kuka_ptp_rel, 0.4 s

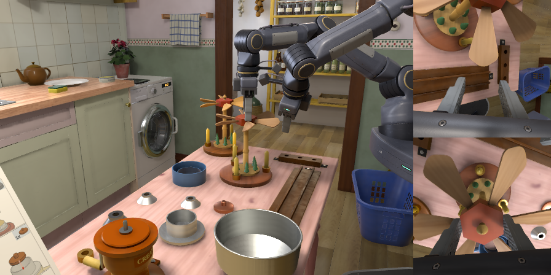R joints -5 59 28 47 -42 87 -146, 627 -96 216, 0 0 -100, 11 99 0, 59. L joints -36 47 -34 80 -139 -67 139, 518 -12 210, -9 -53 -84, -51 -70 50, 48. Torso joints 513. Base. Camera 831 951 482, -7 -95 -31, -100 7 -1

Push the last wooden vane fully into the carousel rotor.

R: PTP_REL {A1 -0.04, A2 -0.65, A3 -0.06, A4 1.53, A5 -0.36, A6 -0.95, A7 0.32}
R: GRIP(49.6)
L: PTP_REL {A1 0.09, A2 -12.19, A3 1.61, A4 17.03, A5 9.01, A6 16.07, A7 -11.29}
